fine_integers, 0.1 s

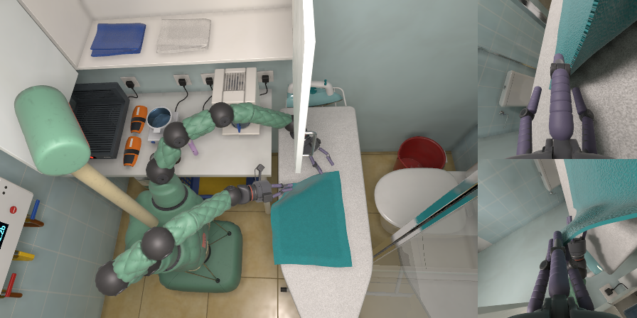R 567 129 1033, 91 28 -31, -26 -21 -94, 7. L 723 255 928, 56 -72 -40, -82 -45 -34, 66. Camera 543 -349 2297, -13 43 -89, 99 5 -12
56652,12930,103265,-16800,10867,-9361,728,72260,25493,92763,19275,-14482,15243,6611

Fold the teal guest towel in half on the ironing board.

56640,12925,103280,-16783,10887,-9341,0,73038,24123,92567,19285,-14486,15239,6608
